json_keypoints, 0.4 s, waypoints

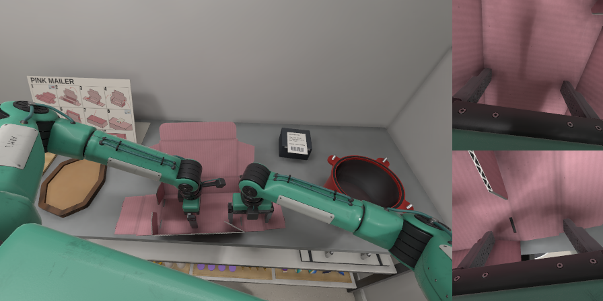R 436 32 829, -8 -2 -100, 30 -95 0, 108. L 428 218 815, 0 0 -100, -96 -28 -1, 109. Base. Head 16 49. Camera 128 23 1522, 63 18 -76, 27 -96 0
{"right": {"points": [445.6, 34.6, 948.9, 416.7, 93.4, 829.7, 454.8, -29.1, 829.0]}, "left": {"points": [427.0, 217.7, 935.0, 365.7, 199.9, 814.6, 489.6, 236.6, 815.4]}, "base": [0.0, 0.0, 0.000], "head": [0.278, 0.855]}

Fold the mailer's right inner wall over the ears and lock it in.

{"right": {"points": [503.7, -2.9, 991.9, 475.4, 53.1, 872.7, 511.7, -63.6, 872.0]}, "left": {"points": [421.5, 216.3, 922.9, 364.8, 199.7, 799.8, 488.9, 237.8, 806.1]}, "base": [0.1, 0.0, 0.000]}
